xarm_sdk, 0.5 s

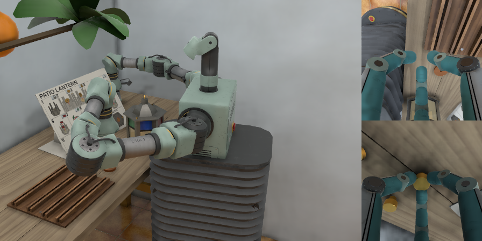R 605 -478 26, 0 0 -100, -2 100 0, 19, tips 0 -17 145, 15 9 145, -15 9 145. L 337 235 159, 0 0 -100, 90 44 0, 19, tips 0 18 146, 15 -9 146, -14 -9 147. Base. Camera -176 1331 854, 20 -88 -43, -97 -23 1
right.set_servo_cartesian([604.5, -478.2, 25.8, 179.7, 0.0, -178.9])
right.set_gripper_position(112)
right.move_thumb(0.0, -17.4, 145.1)
right.move_index(14.7, 8.6, 145.2)
right.move_middle(-15.4, 8.7, 145.0)
left.set_servo_cartesian([337.1, 234.5, 159.2, -179.9, 0.2, 116.2])
left.set_gripper_position(111)
left.move_thumb(0.0, 17.6, 146.3)
left.move_index(14.9, -9.0, 146.3)
left.move_middle(-14.5, -8.7, 146.6)
base.move(0.0, 0.0, 0.0)

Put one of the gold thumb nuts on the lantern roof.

right.set_servo_cartesian([582.6, -466.4, 61.8, 179.9, 0.0, -160.4])
right.set_gripper_position(26)
right.move_thumb(0.0, -6.6, 140.3)
right.move_index(1.0, 0.3, 136.9)
right.move_middle(-1.3, 1.2, 137.5)
left.set_servo_cartesian([337.0, 234.5, 159.2, -179.9, 0.2, 116.2])
left.set_gripper_position(115)
left.move_thumb(0.0, 17.6, 146.1)
left.move_index(15.3, -9.1, 145.9)
left.move_middle(-14.2, -8.5, 146.3)
